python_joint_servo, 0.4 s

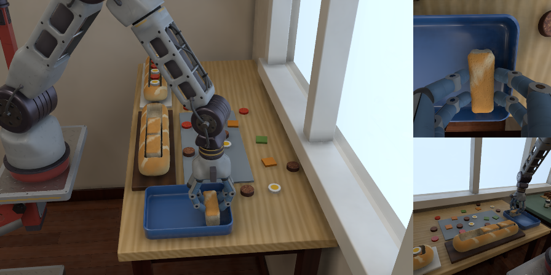R joints 22 33 114 0 33 -23, 741 -189 49, 1 0 -100, 100 0 1, 31, tips 18 -23 146, 18 23 146, -18 23 146, -18 -23 146. Torso joints 427. Base. Camera 651 -1032 779, 8 84 -54, 100 -9 0
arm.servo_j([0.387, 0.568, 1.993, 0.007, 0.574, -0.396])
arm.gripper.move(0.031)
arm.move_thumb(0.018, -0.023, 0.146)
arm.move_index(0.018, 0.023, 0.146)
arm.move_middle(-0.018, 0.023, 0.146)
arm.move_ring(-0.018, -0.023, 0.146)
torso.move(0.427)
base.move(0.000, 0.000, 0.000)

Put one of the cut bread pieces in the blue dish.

arm.servo_j([0.387, 0.572, 1.995, 0.007, 0.566, -0.396])
arm.gripper.move(0.036)
arm.move_thumb(0.018, -0.027, 0.146)
arm.move_index(0.018, 0.027, 0.146)
arm.move_middle(-0.018, 0.027, 0.146)
arm.move_ring(-0.018, -0.027, 0.146)
